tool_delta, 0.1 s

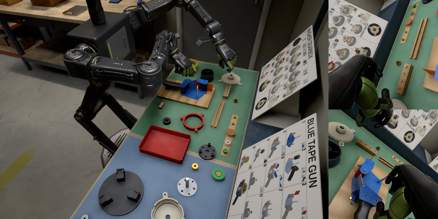R 63 678 932, -1 100 -2, 87 0 -50, 27, tips 16 18 107, 16 76 108, 6 43 74, -10 40 66, -21 39 59. L 282 675 957, 19 98 -3, -42 11 90, 16, tips 17 -25 107, 17 -68 108, 6 -43 74, -10 -40 66, -21 -39 59. Base. Camera 799, -5 70 71, 100 7 0

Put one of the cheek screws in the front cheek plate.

R500500500500500500499t500500500i500500500m500500500r500500500l500500500 L490494512492493475497t500498500i500503500m500499500l500500500 B500500500
